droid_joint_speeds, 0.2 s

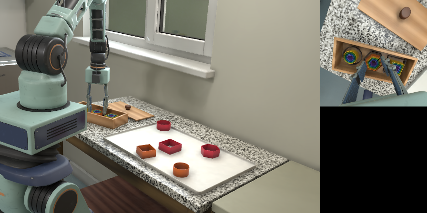R joints -7 45 16 102 -20 36 7, 499 163 48, -1 0 -100, 46 -89 0, 51. Torso joints 371. Base. Camera -702 -750 557, 85 43 -31, 47 -88 6

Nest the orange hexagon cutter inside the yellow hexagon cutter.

[0.01, -0.03, 0.02, 0.00, 0.01, 0.04, -0.03, 0.52, 0.000, 0.000, 0.000, 0.00]
